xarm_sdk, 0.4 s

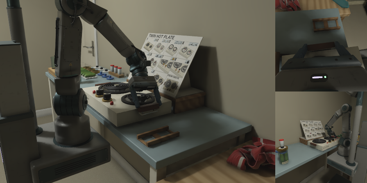R 330 -167 81, -14 -64 -75, -99 9 10, 96. Base. Camera -216 -890 412, 54 79 -29, 83 -56 0
arm.set_servo_cartesian([329.8, -167.2, 81.0, 172.5, -40.5, -90.4])
arm.set_gripper_position(741)
base.move(0.0, 0.0, 0.0)

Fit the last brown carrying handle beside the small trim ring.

arm.set_servo_cartesian([329.8, -167.2, 76.9, 172.5, -40.5, -90.4])
arm.set_gripper_position(664)
